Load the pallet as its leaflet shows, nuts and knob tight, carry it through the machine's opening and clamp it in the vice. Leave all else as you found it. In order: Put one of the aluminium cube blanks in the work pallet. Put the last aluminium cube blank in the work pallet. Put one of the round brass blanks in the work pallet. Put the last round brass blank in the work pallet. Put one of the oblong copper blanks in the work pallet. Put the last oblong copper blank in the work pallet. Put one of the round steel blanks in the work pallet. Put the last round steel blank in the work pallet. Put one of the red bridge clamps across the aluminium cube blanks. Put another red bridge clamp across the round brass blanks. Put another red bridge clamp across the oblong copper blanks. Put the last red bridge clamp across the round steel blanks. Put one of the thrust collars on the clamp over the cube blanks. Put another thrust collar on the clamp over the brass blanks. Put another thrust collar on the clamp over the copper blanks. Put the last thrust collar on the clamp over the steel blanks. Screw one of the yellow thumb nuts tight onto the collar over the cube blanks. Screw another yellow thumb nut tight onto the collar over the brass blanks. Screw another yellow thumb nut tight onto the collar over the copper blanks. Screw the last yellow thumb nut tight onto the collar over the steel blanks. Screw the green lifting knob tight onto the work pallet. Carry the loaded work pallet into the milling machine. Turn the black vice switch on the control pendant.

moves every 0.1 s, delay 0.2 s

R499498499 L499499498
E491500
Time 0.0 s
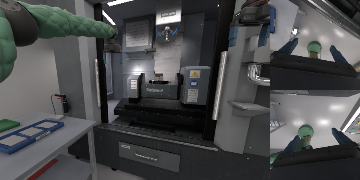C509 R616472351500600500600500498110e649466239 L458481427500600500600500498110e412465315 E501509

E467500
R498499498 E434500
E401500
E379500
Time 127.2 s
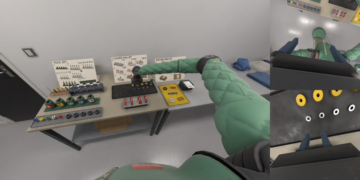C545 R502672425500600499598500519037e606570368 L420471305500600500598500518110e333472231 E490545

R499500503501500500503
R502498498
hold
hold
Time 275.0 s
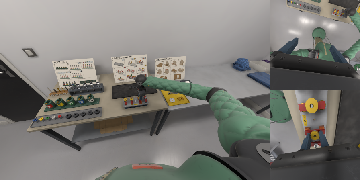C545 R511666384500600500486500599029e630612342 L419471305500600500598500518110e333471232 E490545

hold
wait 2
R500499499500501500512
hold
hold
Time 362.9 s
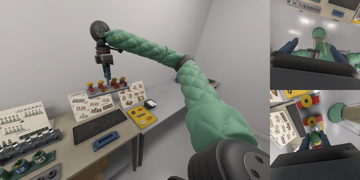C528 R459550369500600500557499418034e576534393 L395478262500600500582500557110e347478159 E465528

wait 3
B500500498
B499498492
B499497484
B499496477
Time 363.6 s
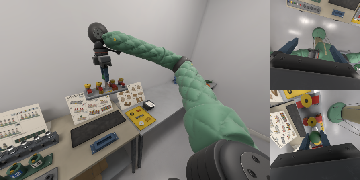C528 R458550368500600500558499418034e575534393 L395478262500600500582500558110e347478158 E465528

B498494469
B497492463
B497491455
B497490447
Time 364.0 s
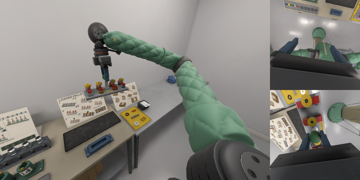C528 R459550369501600500558499418034e579535393 L395478262500600500582499558110e348478161 E465528

B496489442
B495488436
B495487431
B495486427
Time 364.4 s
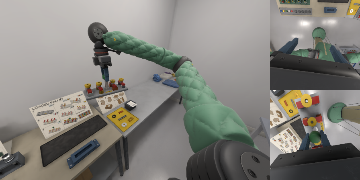C528 R458550368501600500558499418034e581534392 L395478261500600500582500558110e347478162 E465528

B494485423
B494485421
B494484419
B494484416
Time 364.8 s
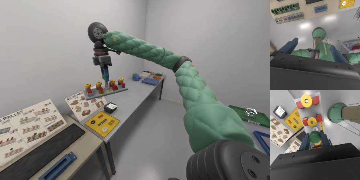C528 R459550368501600500558499418034e576534393 L395478261500600500582500558110e348478158 E465528

B493484416
B493484417
B494484417
B494484418
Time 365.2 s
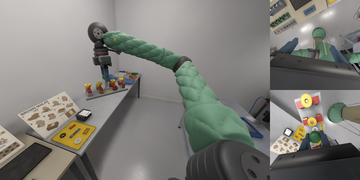C528 R459550368501600500558499418034e582534391 L395478261500600500582500558110e347478163 E465528

B494485420
B494486426
B495486427
B495487434
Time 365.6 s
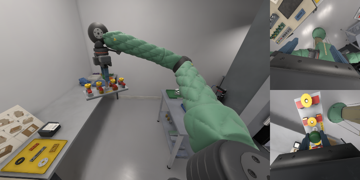C528 R458550368500600500558499418034e581534391 L395478261500600500582500558110e347478162 E465528

B495488438
B496489443
B497491449
B497492457
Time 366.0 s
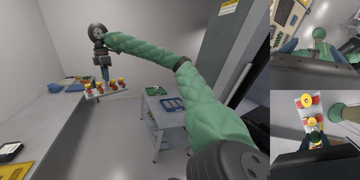C528 R458550368500600500558499418034e579534392 L395478261500600500582500558110e347478161 E465528

B497493464
B498494471
B499496479
B499498487
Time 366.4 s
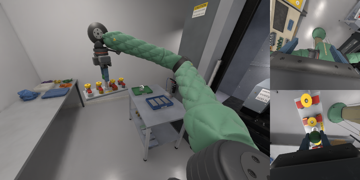C528 R458550368500600499558499418034e574534393 L395478261500600500582500558110e347478158 E465528

B500499494
B502498496
B505496493
B510494488
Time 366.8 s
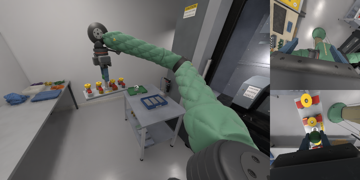C528 R458550368500600500558499418034e574534393 L395478261500600500582500558110e347478158 E465528

B514491483
B517487477
B521484471
B524482467
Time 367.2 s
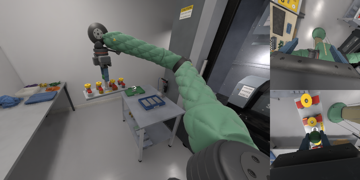C528 R458550369501600500558499418034e578535396 L395478262500600501582499558110e347478164 E465528

B527480463
B530478458
B532476455
B534475453
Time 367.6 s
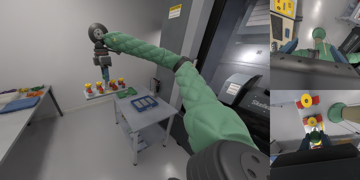C528 R458550369501600500558499418034e578535395 L395478262500600500582500558110e346478164 E465528

B535474451
B536473450
B536472450
B536472449
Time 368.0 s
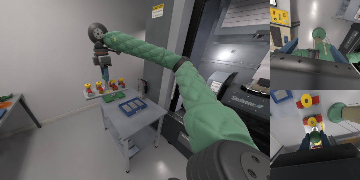C528 R458550369501600500558499418034e579535395 L395478262500600500582499558110e347478164 E465528

B537472448
B535473451
B534474452
B532476455
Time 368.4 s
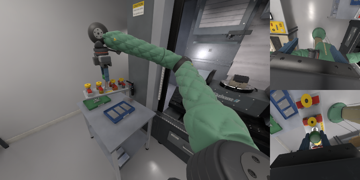C528 R459550368501600500558499418034e575534393 L395478261500600500582500558110e348478158 E465528

B531477457
B529478461
B526481465
B522484469
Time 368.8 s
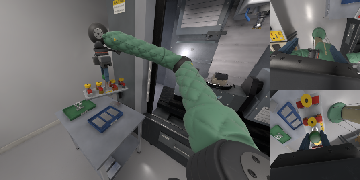C528 R459550368501600500558499418034e575534393 L395478261500600500582500558110e348478157 E465528

B519486474
B515489480
B511492485
B507495490
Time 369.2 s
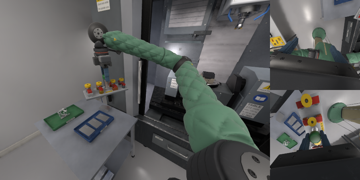C528 R459550368500600499558499418034e576534392 L395477261500600500582500558110e347478158 E465528

B503498495
hold
B501499499
B502498498
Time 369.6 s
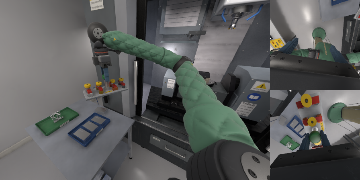C528 R458550368500600500558499418034e575534392 L395478261500600500582500558110e347478157 E465528

B503498497
B503498495
B504497494
B505496493
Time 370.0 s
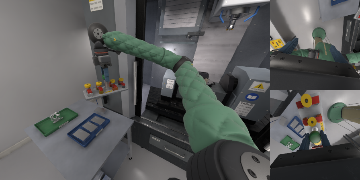C528 R458550369500600500558499418034e575535394 L395478262500600500582500558110e347478160 E465528

B506496492
B506496491
B507495491
B508495490
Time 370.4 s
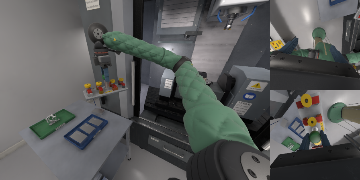C528 R458550368500600499558499418034e575534393 L395478262500600500582500558110e347478158 E465528

B508495489
B508494489
B508494489
B509494488
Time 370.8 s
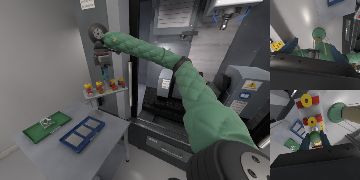C528 R458550369501600500558499418034e576535394 L395478262500600500582500558110e347478160 E465528

B509494488
B509493488
B509493488
B509494488
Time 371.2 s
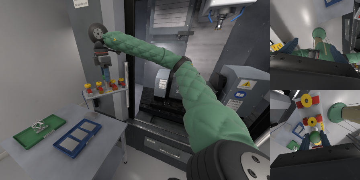C528 R458550368500600500558499418034e576534394 L395478262500600500582500558110e347478159 E465528

B508494489
B508494489
B508495489
B507495490
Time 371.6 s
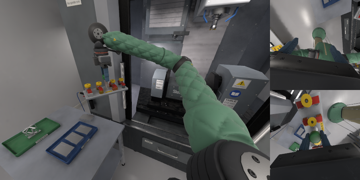C528 R458550368501600499558499418034e575534393 L395478262500600500582500558110e347478158 E465528

B506495491
B506496492
B506497493
B505497494
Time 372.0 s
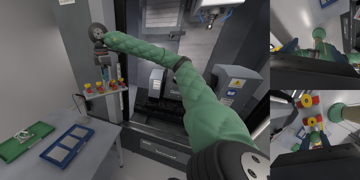C528 R458550368500600500558499418034e575534393 L395478261500600500582500558110e347478159 E465528

B504497495
B503498496
B502498497
hold
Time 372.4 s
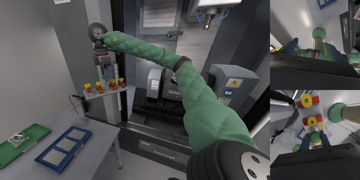C528 R458550368501600500558499418034e575534393 L395478262500600500582500558110e347478158 E465528

B500500499
hold
B501500499
hold
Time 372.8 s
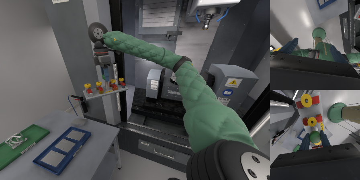C528 R458550368500600500558499418034e575534393 L395478261500600500582500558110e347478158 E465528

B501499499
B501499498
B502499498
B502498497
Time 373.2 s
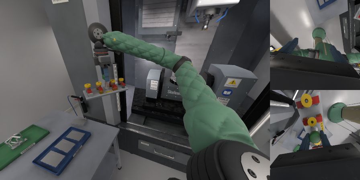C528 R458550369501600500558499418034e575535394 L395478262500600500582500558110e347478159 E465528

B502498497
B502499497
B503498496
B503498496
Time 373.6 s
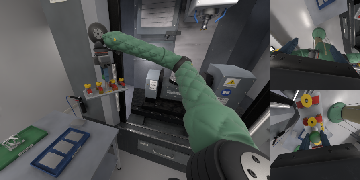C528 R458550368500600500558499418034e575534393 L395478262500600500582500558110e347478158 E465528

B503498496
B503497495
B504497495
B504498495
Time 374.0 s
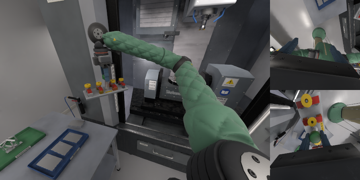C528 R458550369500600500558499418034e575535393 L395478262500600500582500558110e347478158 E465528

B504498495
B504497494
B504497494
B504497494
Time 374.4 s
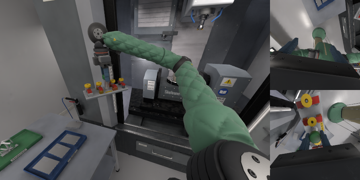C528 R458550368500600500558499418034e575534393 L395478262500600500582500558110e347478159 E465528

B505497494
B505497494
B504497494
B504496494
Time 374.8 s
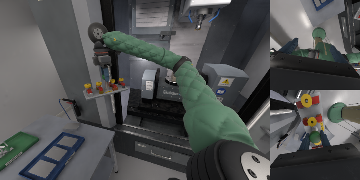C528 R458550368500600500558499418034e575534394 L395478262500600500582500558110e347478159 E465528

B505496494
B505497494
B504497494
B504497494
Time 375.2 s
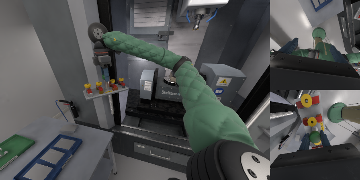C528 R458550368500600500558499418034e575534394 L395478262500600500582500558110e347478159 E465528

B504497494
B504497494
B504497494
B504497495
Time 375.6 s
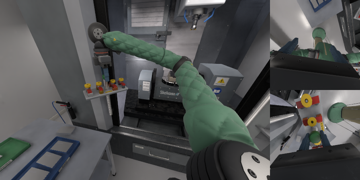C528 R458550368500600500558499418034e575534393 L395478262500600500582500558110e347478158 E465528

B504498495
B504498495
B504497495
B503497496
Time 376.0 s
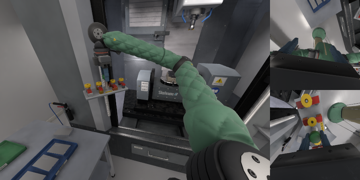C528 R458550368500600499558499418034e575534393 L395478262500600500582500558110e347478159 E465528

B503498496
B503498496
B502499497
B502499497
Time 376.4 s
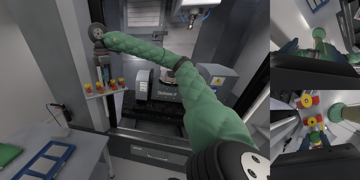C528 R458550368500600500558499418034e575534393 L395478262500600500582500558110e347478158 E465528

B502498497
hold
B501499499
B502499498
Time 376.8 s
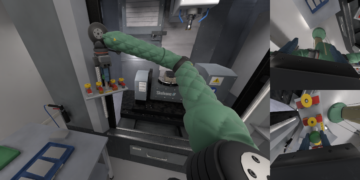C528 R458550368501600500558499418034e575534393 L395478262500600500582500558110e347478158 E465528

hold
hold
B501500499
B504497494
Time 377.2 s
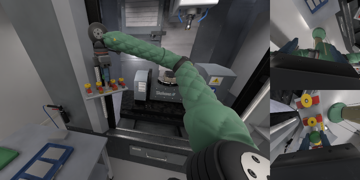C528 R458550368500600500558499418034e575534393 L395478262500600500582500558110e347478158 E465528

B509493486
B516489478
B522484470
B526480464
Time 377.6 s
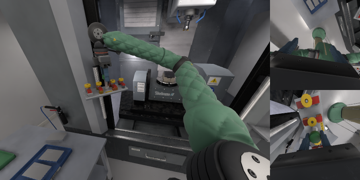C528 R458549369501600500558500418034e577535396 L395478262500600501582499558110e347478164 E465528

B531477458
B533476456
B533476455
B531476456
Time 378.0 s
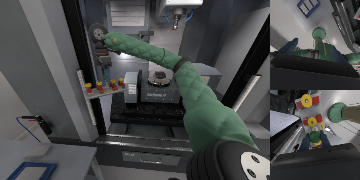C528 R459550370501600499558499418034e576535394 L395478263500600500582500558110e348477160 E465528

B529477458
B526481463
B522484470
B516488479
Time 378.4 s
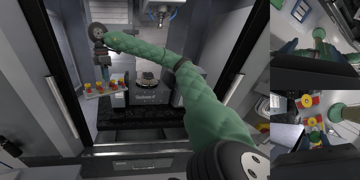C528 R459550368501600500558499418034e578534393 L395478261500600500582500558110e347478160 E465528

B509494488
hold
hold
hold
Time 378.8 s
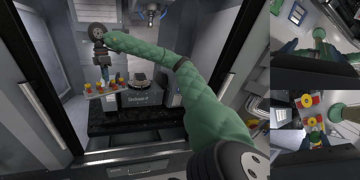C529 R458550367500600499558499418034e574534391 L395477261500600500582500558110e346479155 E465528

hold
hold
hold
hold
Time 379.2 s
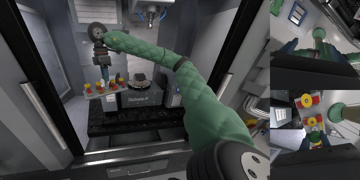C528 R458549368500600500558500418034e575535395 L395478261500600501582499558110e348478160 E465528

hold
hold
hold
R500493497 L501499496
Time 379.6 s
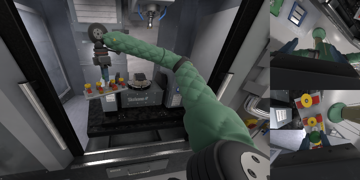C528 R458550368501600499558499418034e575534393 L395478262500600500582500558110e347478157 E465528

hold
hold
R501493500
hold
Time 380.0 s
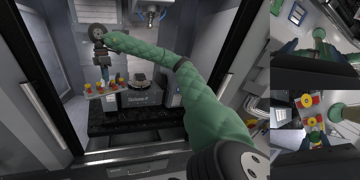C528 R458550369500600500558499418034e575535394 L395478262500600500582500558110e347478159 E465528

hold
hold
L501498497
hold
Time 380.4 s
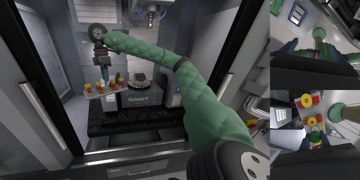C528 R458550368501600499558499418034e575535393 L395478262500600500582500558110e347478158 E465528

hold
hold
R503493503500501500500e500499500
R506493507500502500500e506494498
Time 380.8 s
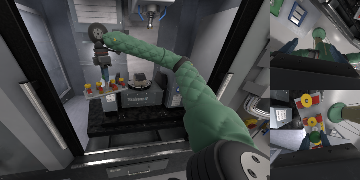C528 R458550369500600500558499418034e575535394 L395478262500600500582500558110e347478158 E465528

R511493515500503500500e515486494
R516492523500504500500e521482491
R522492532500506500500e523491492
R525492538500508500500e521500494
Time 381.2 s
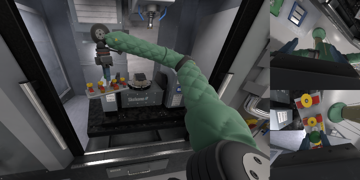C528 R460550372500600499556499417034e580532392 L395478262500600500582500558110e348478158 E465528

R526493542500509500500e519507496
R525493543500509500500e517507496
R525493543500508500500e514508497
R526493542500508499500e512506497
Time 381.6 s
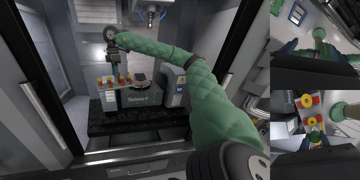C528 R471550391500600499545499411034e593531388 L395478262500600500582500558110e347478159 E465528

R525492541499508499500e511505497
R525491541499509500500e508505498
R525492542500509500500e505505499
R526493542500508500500e504504499
